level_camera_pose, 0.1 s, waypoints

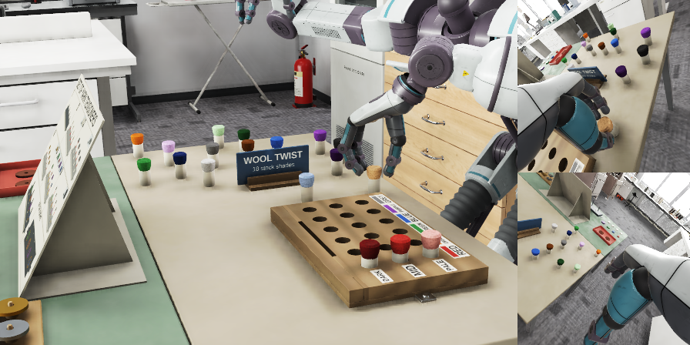R 20 210 2046, 0 100 0, -83 0 -55, 119, tips 21 -14 152, 30 130 154, 6 130 155. L 217 457 1470, 0 100 1, 89 0 -46, 37, tips 21 -29 153, 34 -87 155, 9 -87 155. Base. Camera 1366, -1 30 95, 100 4 0
R505552761500600500417500445119t500500500i500500500m500500500 L554614617500600501589500454037t500500500i500500500m500500500 B500500500

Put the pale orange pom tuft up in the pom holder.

L554617617500600501589500454027t500495500i500505500m501505500
